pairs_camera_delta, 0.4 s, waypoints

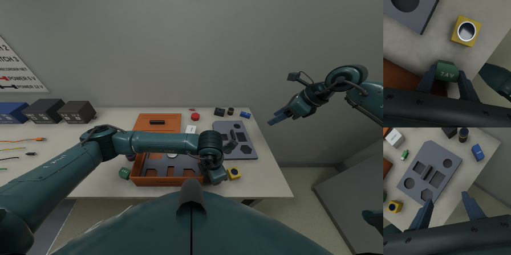R 327 -38 502, -30 42 85, 69 -52 50, 59. L 83 181 480, 17 66 74, 33 67 -67, 43. Base. Head 0 46. Camera 499, 0 -70 -72

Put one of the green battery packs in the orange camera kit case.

R: position x=+0 y=+0 z=+0 | L: position x=+1 y=-63 z=-65 rotation rx=+0.1 ry=-0.2 rz=-0.4 grip=-11 | base forward=+0 left=+0 turn_left=+0.0 | head pan=+0.1 tilt=-0.1
